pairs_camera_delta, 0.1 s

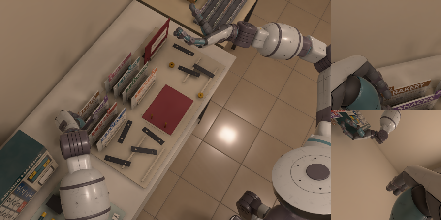R 74 -319 1219, -78 -56 -27, -38 78 -50, 119, tips 21 -14 152, 30 130 154, 6 130 154. L -318 47 1298, 22 6 97, 85 47 -23, 16, tips 21 -40 153, 30 -76 155, 6 -76 155. Base. Camera 1386, 9 -41 -91

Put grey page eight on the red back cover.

R: position x=-20 y=+1 z=+36 rotation rx=-20.5 ry=+8.6 rz=-4.2 thumb thumb_x=+0 thumb_y=+0 thumb_z=+0 index index_x=+0 index_y=+0 index_z=+0 middle middle_x=+0 middle_y=+0 middle_z=+0 | L: position x=+0 y=+0 z=+0 grip=+1 thumb thumb_x=+0 thumb_y=+1 thumb_z=+0 index index_x=+0 index_y=+0 index_z=+0 middle middle_x=+0 middle_y=+0 middle_z=+0 | base forward=+0 left=+0 turn_left=+0.0
